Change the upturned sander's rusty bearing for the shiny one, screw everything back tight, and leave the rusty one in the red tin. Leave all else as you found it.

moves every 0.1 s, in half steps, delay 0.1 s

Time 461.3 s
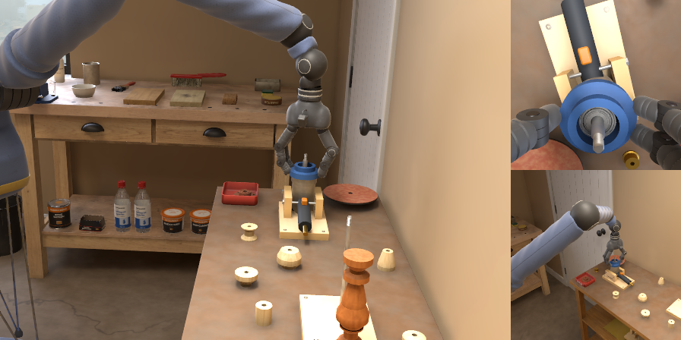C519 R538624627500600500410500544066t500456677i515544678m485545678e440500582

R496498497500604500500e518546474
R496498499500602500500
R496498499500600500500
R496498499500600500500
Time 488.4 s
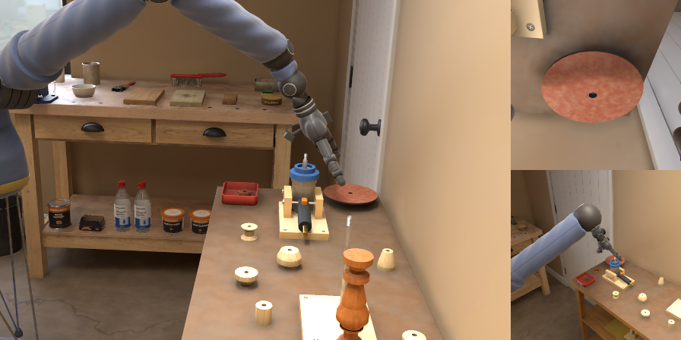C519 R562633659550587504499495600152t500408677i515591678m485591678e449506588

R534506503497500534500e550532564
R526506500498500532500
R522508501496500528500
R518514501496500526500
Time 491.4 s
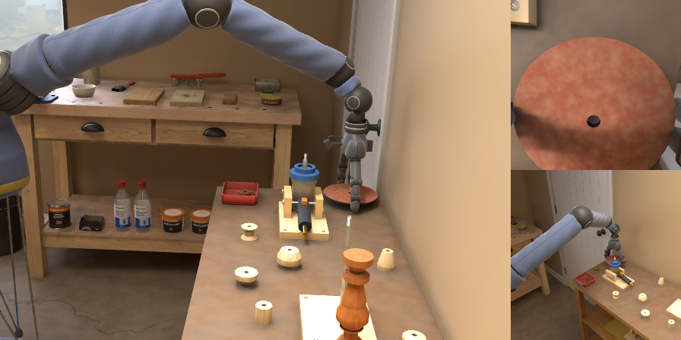C519 R574652659500600500501500600144t500412678i515579678m485579678e471523626

R496462499i500486503m500487503
R494440499501496494500
R490428497500490484500t500515504e478470458
R487428494501488478500
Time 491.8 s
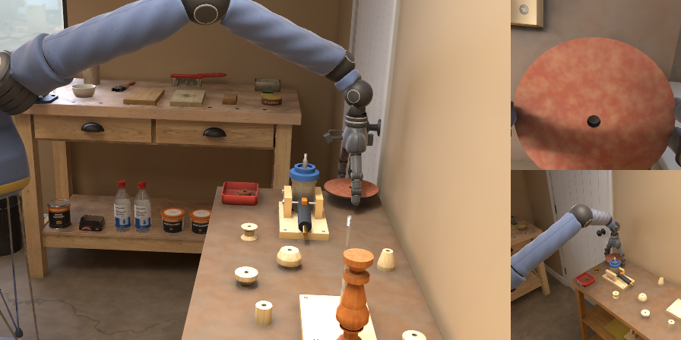C519 R574646659501600500500500600144t500413677i515579679m485579679e469519624

R485440492499486476500
R485450490499486476500e466468443
R481452489498484473500e458456454
R478448487496482471500e452450453
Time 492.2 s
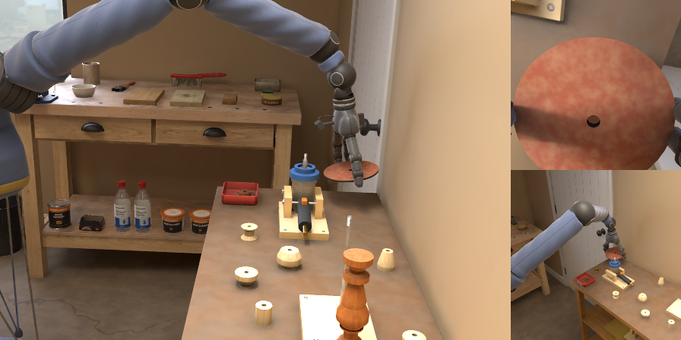C519 R572634658519598501490501599144t500412677i515579679m485579679e460510609

R470444482492476469500e449454446
R465438477488468468500e443454446
R459434472482462469500
R453426463473452476500
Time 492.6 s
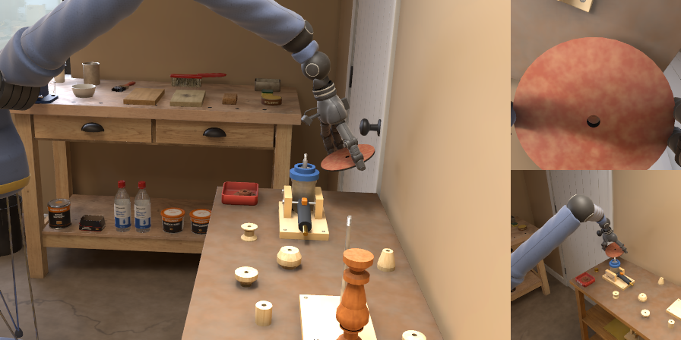C519 R568623654540591501473511596144t500412677i515579679m485579679e447497597

R445422458466442485500
R442422452463438503500e437452475
R440430449463440517500e460490454
R446442450472450528500e481508461
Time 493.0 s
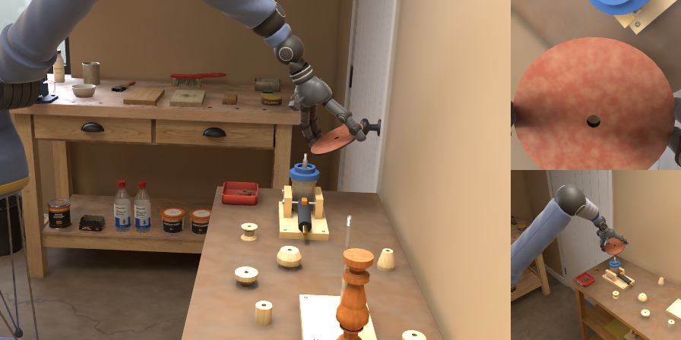C519 R557607645550587500439535572144t500413677i515579679m485579679e430483590

R452456453479460535500e498508486
R457464460487468539500e509506505
R457474464490474539500e515496524
R457488464495480536500
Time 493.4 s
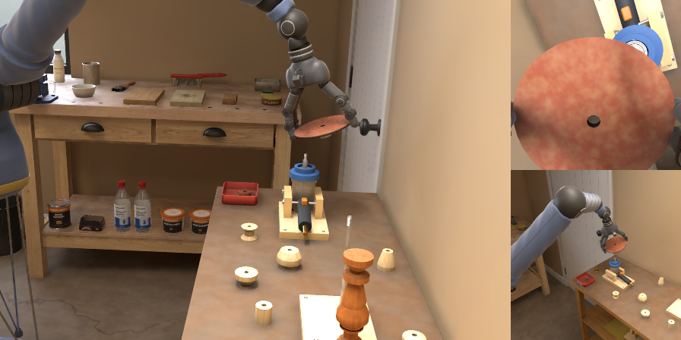C519 R546598635529596499413527541144t500413677i515579679m485579679e426483584

R458502466497484534500
R469522475500486528500
R482536485501488522500
R493536493500494514500
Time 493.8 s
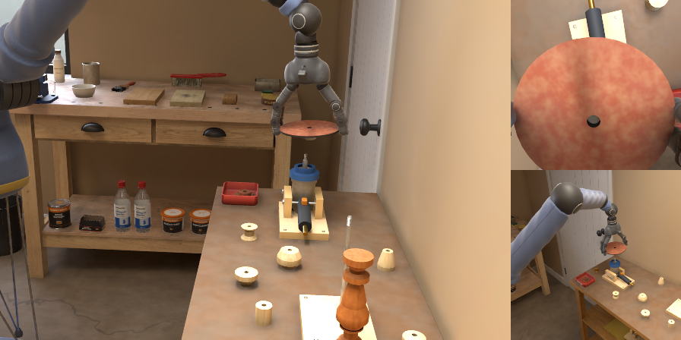C519 R538599628506600500404506528144t500413677i515579679m485579679e428481590

R496526497499498506500
R496510499
hold
hold
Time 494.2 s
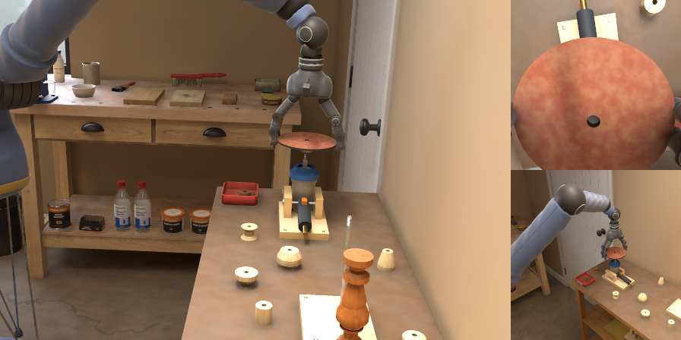C519 R537606627500600500403500524144t500413677i515579679m485579679e432484592

hold
R498498502
hold
hold
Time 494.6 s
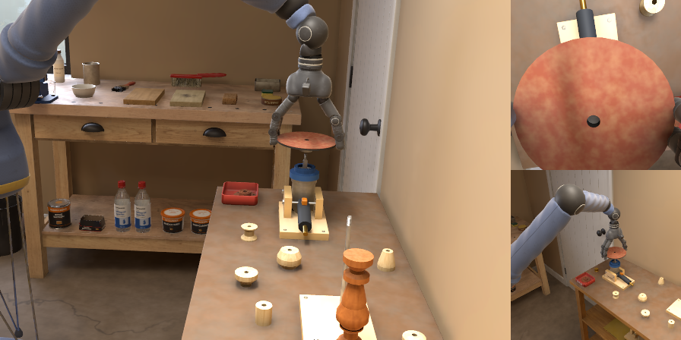C519 R537605627500600500403500525144t500413677i515579679m485579679e432484592

hold
R496496499
R496498499
R496502497500498498500
R496504497
R494506499
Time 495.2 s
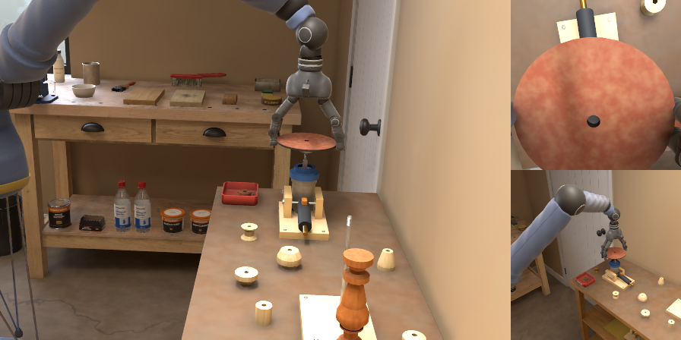C519 R537606627500600500403500524144t500413677i515579679m485579679e432484592

R496506499
R496506499
R498506500
R496506499
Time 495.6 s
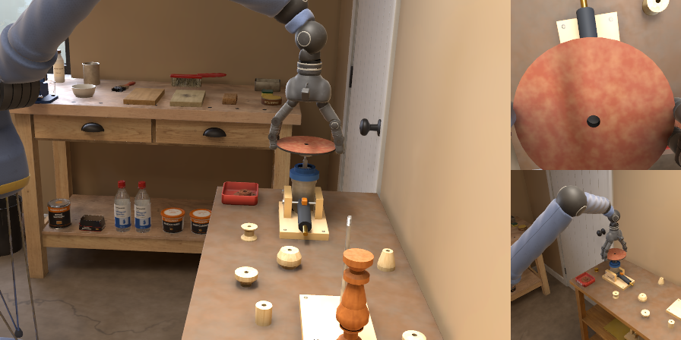C519 R537608627500600500403500524144t500413677i515579679m485579679e432485591

R496506499
R496504499
R498504500
R498506502
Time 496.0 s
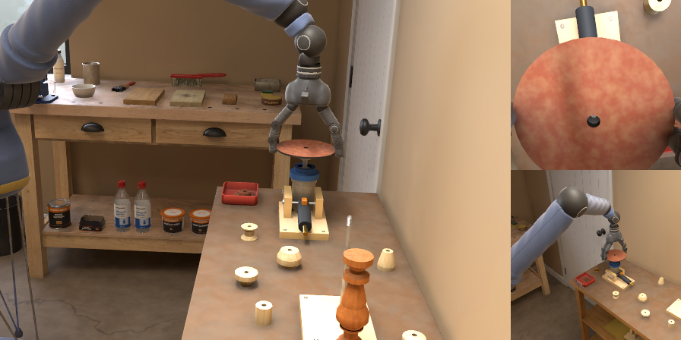C519 R537611627500600500403500524144t500413677i515579679m485579679e433486590

R496508501
R496506499
R498504500
R498504500
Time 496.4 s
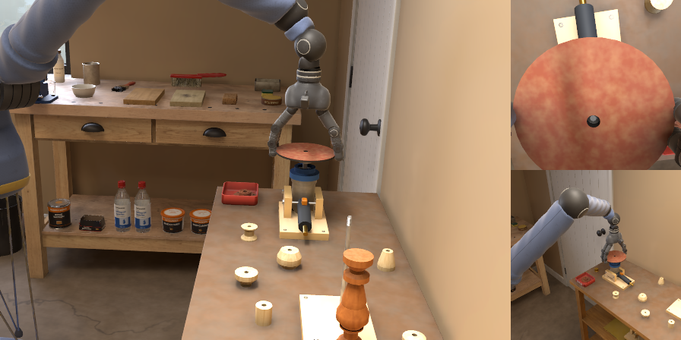C519 R537613627500600500403500524144t500413677i515579679m485579679e434487590

R496506499
R496506499
R496506499
R496506499
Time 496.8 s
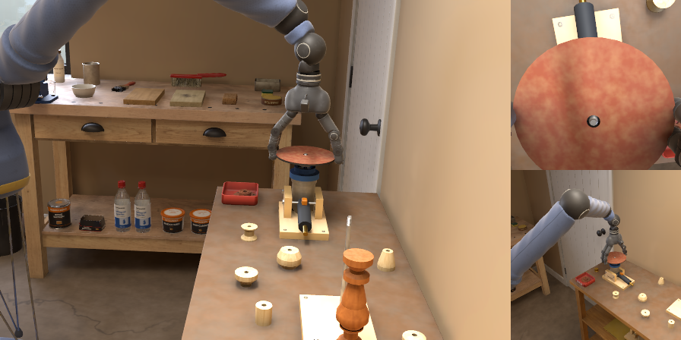C519 R537615627500600500403500524144t500413677i515579679m485579679e435488589

R496506499
R498504500
hold
hold
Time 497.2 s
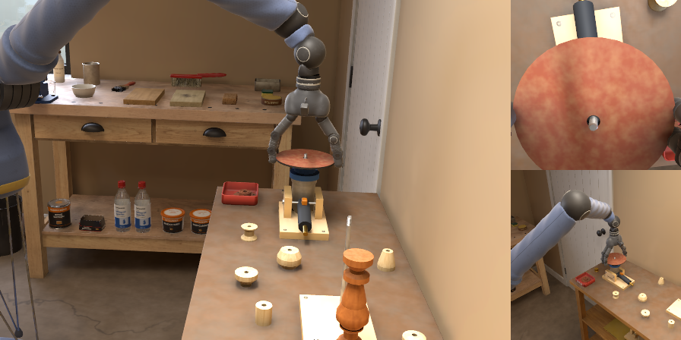C519 R537617627500600500403500524144t500413677i515579679m485579679e436489589

R496496499
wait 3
R496496499
hold
hold
Rt500510503i500490502m500490502
Rt500504501i500497501m500497501
Rt500499500i500501500m500501500
R496496499t500498500i500502500m500502500
Rt500500501i500503500m500503500
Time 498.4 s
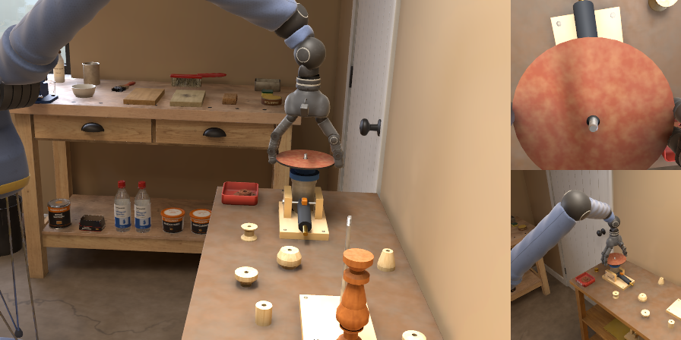C519 R537618627500600500403500524147t500410677i515580679m485580679e436489588

Rt500498500i500503500
Rt500498500i500504501m500504501
Ri500505501m500505501
Ri500506500m500506500
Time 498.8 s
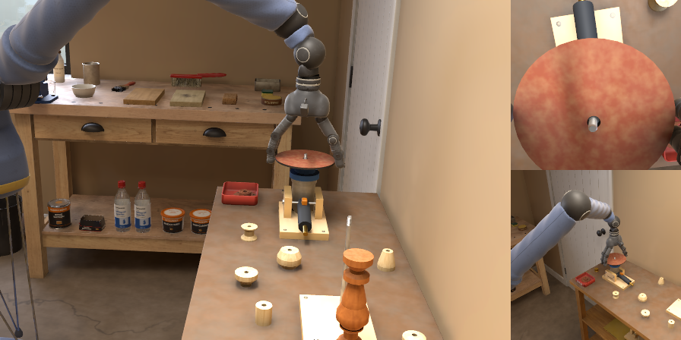C519 R537618627501600500403501524152t500408677i515585679m485585679e435489588

R496494499i500505499m500505499
R496474499
R496454501
R488440510499494490500
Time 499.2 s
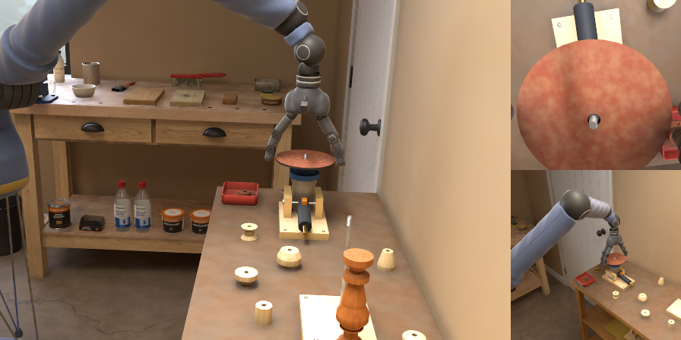C519 R537615627501600500403501524152t500407677i515590678m485590678e435489589

R481442520499488480500
R472464530498482473500
R466492542496476469500
R461514551493466467500e472520440
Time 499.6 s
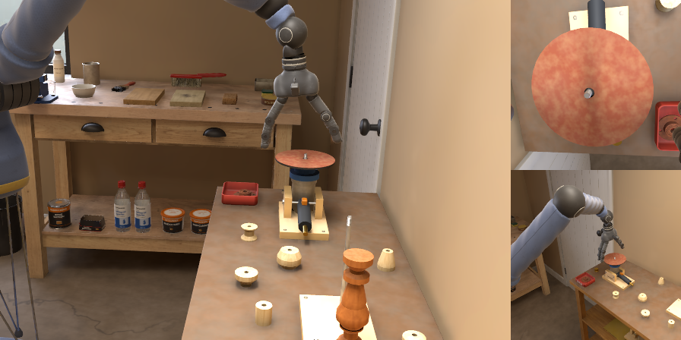C519 R533606632516599499402516513152t500407677i515590678m485590678e425482585

R458522555491456466500e480524443
R453528562484440469500e486508474
R448532569475426474500e502514484
R443536577472422482500e521530483
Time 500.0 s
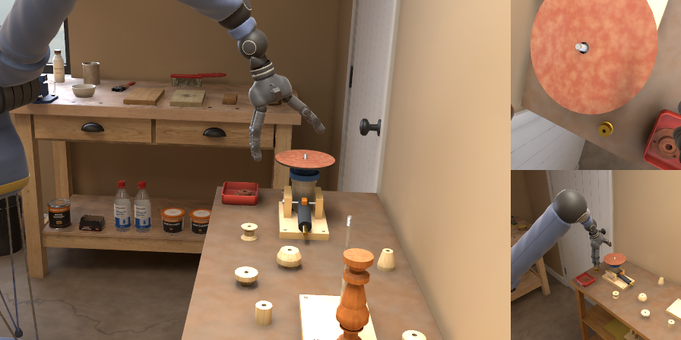C519 R525611645539592500411538473152t500407677i515590678m485590678e419483576

R445538575473428488500e527524498
R452534568479444489500e524510515
R457526561487462490500e524504519
R465516546493478491500
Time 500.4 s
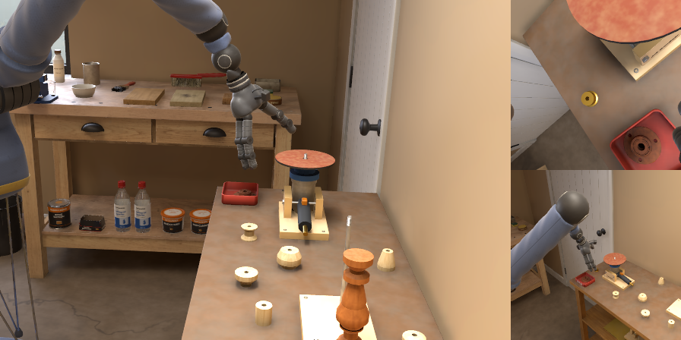C519 R516619658546589504436536432152t500407677i515590678m485590678e423486577

R476510529495488493500
R486504514498494498500
hold
hold
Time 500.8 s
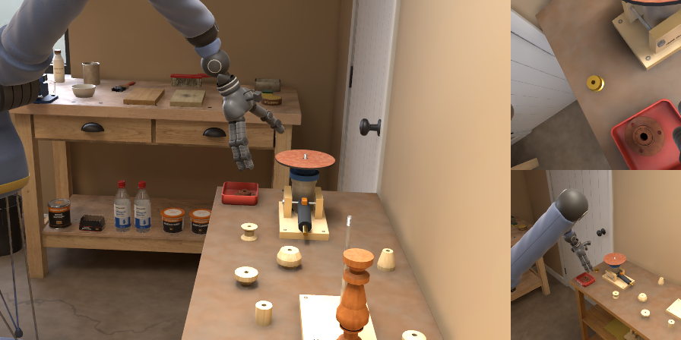C519 R511622666550586505447536423152t500407677i515590678m485590678e426485581

hold
R506506501500500502500t500505500i500496500m500496500
R516514502499500506500t500513500i500488500m500488500
R528522504499500510500i500488500
